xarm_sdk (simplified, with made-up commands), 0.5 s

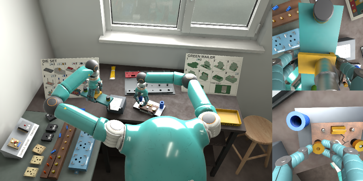R 524 40 817, -1 0 -100, -52 -85 1, 17, tips 0 -18 146, 12 16 146, -12 16 147. L 455 334 989, 0 0 -100, 84 -54 0, 65, tips 0 41 145, 12 -41 146, -12 -41 146. Base. Camera -542 209 1979, 71 -9 -69, -11 -99 1
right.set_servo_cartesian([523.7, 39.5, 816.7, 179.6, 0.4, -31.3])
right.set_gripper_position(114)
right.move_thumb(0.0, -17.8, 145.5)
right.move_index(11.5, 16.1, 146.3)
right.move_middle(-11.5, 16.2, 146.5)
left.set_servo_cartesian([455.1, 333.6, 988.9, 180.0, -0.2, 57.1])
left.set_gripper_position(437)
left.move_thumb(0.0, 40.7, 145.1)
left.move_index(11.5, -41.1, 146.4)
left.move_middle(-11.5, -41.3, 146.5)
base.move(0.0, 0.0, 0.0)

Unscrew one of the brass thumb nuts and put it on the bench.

right.set_servo_cartesian([518.1, 49.3, 834.8, 179.9, 0.2, -59.3])
right.set_gripper_position(11)
right.move_thumb(0.0, -5.9, 141.5)
right.move_index(11.5, 7.2, 143.3)
right.move_middle(-11.5, 7.2, 143.6)
left.set_servo_cartesian([454.6, 333.2, 993.7, 179.9, -0.2, 57.1])
left.set_gripper_position(337)
left.move_thumb(0.0, -6.0, 126.2)
left.move_index(11.5, -1.1, 135.4)
left.move_middle(-11.5, -0.3, 134.5)
base.move(0.0, -0.2, 0.0)
